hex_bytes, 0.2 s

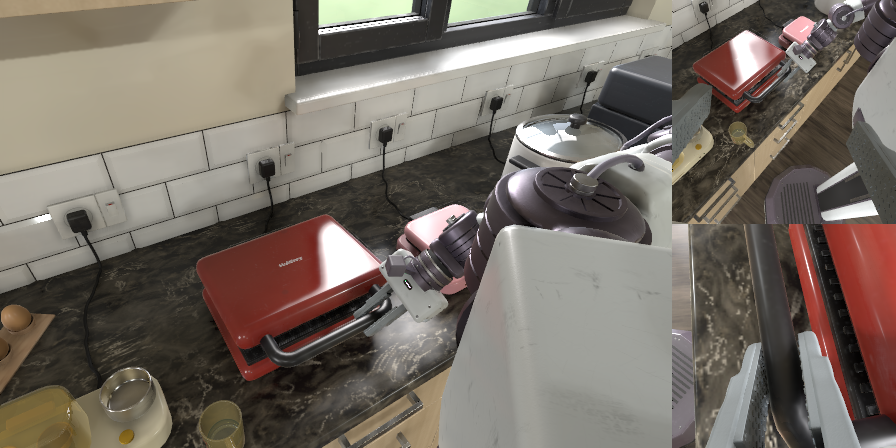R 58 578 446, -70 69 -20, -51 -29 81, 22. L -140 93 49, 35 54 77, 88 9 -47, 104. Camera 1574, 2 63 78, 100 -3 0

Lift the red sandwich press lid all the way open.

9389226B674E81B755D627FE80C7F7801800800000
